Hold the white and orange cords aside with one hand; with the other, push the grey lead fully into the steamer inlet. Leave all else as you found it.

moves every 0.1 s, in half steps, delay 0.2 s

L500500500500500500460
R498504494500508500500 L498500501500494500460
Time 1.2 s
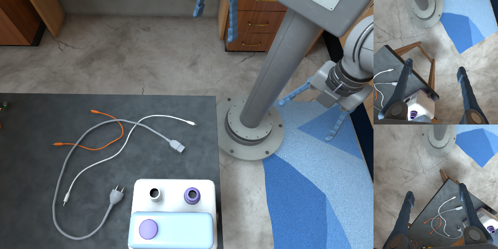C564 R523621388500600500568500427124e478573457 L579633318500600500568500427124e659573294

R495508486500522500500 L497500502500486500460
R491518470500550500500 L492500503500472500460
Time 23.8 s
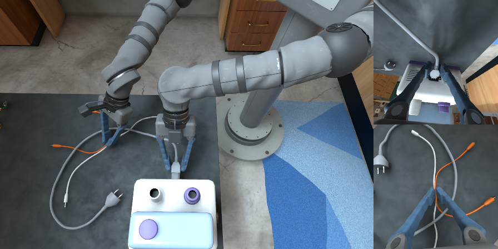C564 R438678319467587462425500566002e497612418 L494666295498587451600500496024e575585330

L500500478
L500500483
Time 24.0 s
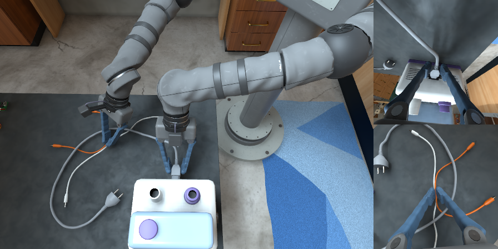C564 R438678319467587462425500566002e497612418 L494666293498588452600500495024e575585330

L499500484498500501500
hold
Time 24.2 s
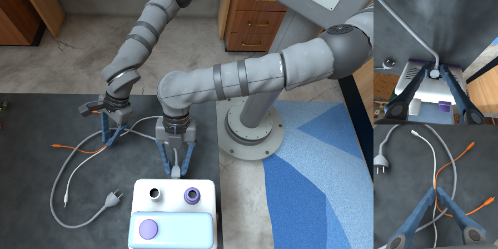C564 R438678320467586462425500566002e497612418 L494666292498588452600500495024e576585330

hold
hold
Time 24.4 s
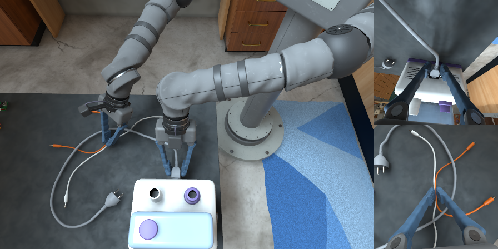C564 R438678319467587462425500566002e497612418 L494666292498588452600500496024e575586330

hold
hold
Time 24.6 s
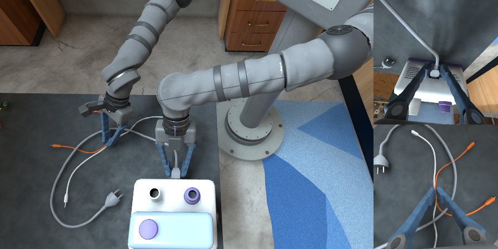C564 R438678319467587462425500566002e497612418 L494666291498588452600500496024e575586330

L500500493
L500500483
L499500474
L499500464
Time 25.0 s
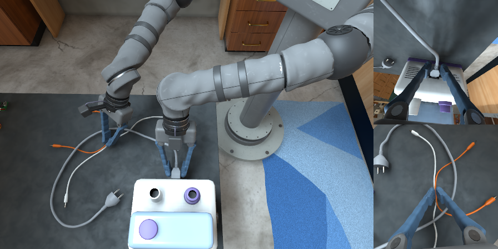C564 R438678319467587462425500566002e497612418 L494666291498588452600500496024e575586330

L499500457
L500500454
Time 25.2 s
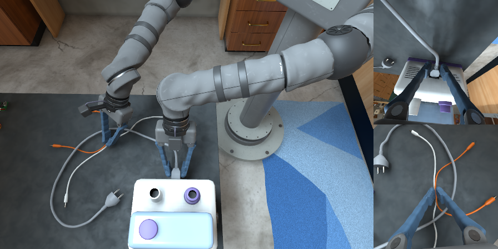C564 R438678319467586462425500566002e497612418 L494666291498588452600500496024e575586330

L500500458496498501500
L502498479496500501500
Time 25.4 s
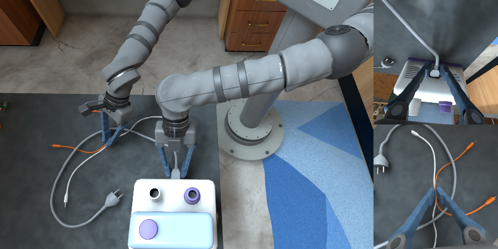C564 R438678320467586462425500566002e497612418 L494666290498588453600500496024e575587330

L503498491496500501500
L505498497
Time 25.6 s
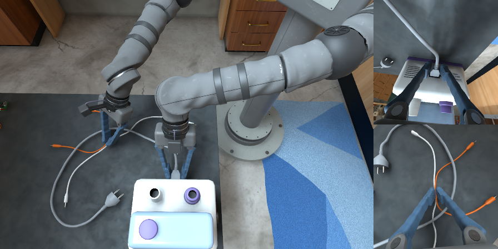C564 R438678320467586462425500566002e497612418 L494666289498589454600500496024e575587330

L503498498
L504498502
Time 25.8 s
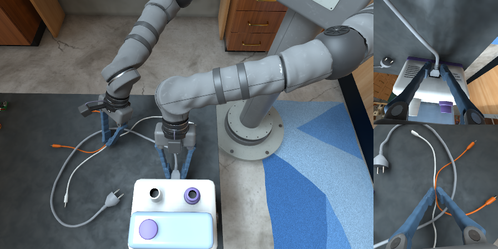C564 R438678320467587462425500566002e497612418 L494666289498588453600500496024e575587330

L505498507498498501500
R500500500 L504498509
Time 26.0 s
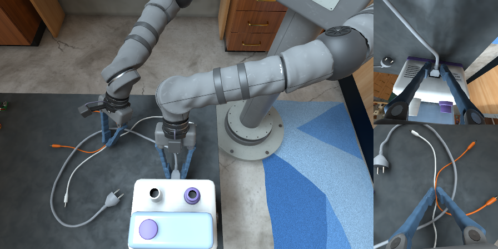C564 R438678319467587462425500566002e497612418 L494666289498588453600500496024e575586330

hold
hold
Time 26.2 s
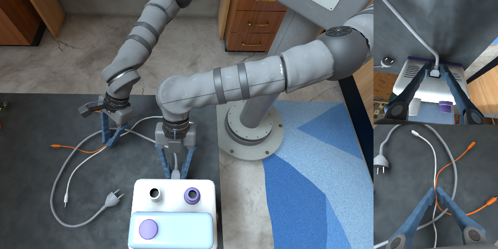C564 R438678319467587462425500566002e497612418 L494666289498588452600500496024e576586329

hold
L501500502500500500500
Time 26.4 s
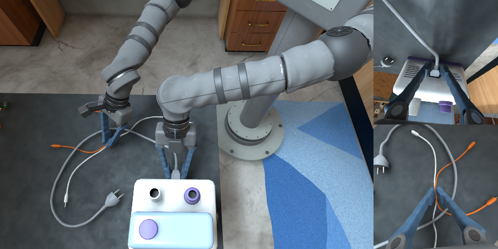C564 R438678319467587462425500566002e497612418 L494666289497588452600501496024e576586329

hold
hold
hold
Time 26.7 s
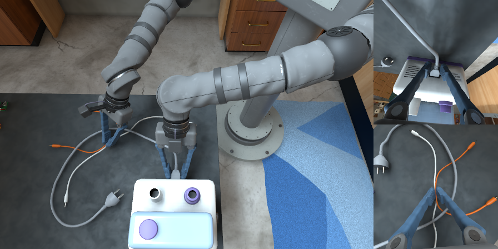C564 R438678319467587462425500566002e497612418 L494666289497588452600501496024e576586329

L500500500
hold
R500500500
hold
R500500500500498500514 L500500500500500500522
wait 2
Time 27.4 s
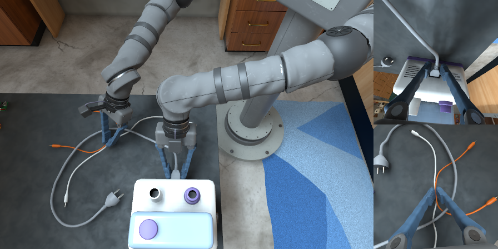C564 R438678319467587462425500566002e497612418 L494666289497588452600501496024e576586329

R500500500500500500500
hold
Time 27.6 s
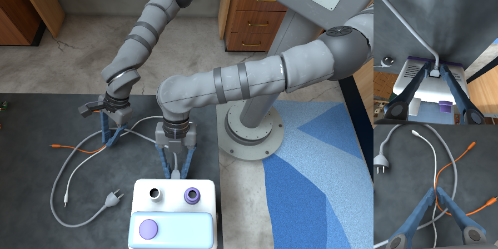C564 R438678319467587462424500565002e497612418 L494666289497588452600501496034e576586329

R498502501
hold
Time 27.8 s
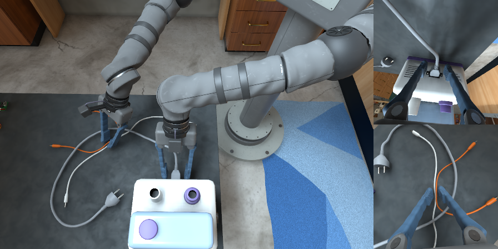C564 R438678319467586462424500565016e497612418 L494666289497588452600501496047e576586329

L502498503
R499500503 L503496508502498499500
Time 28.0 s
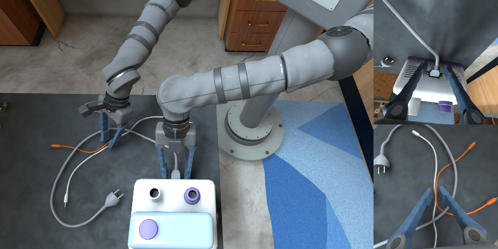C564 R438678319467587462424500565016e497612418 L494666289497588452600501496047e576586329

R503488508 L503486515
R509472513500500500530 L503472522
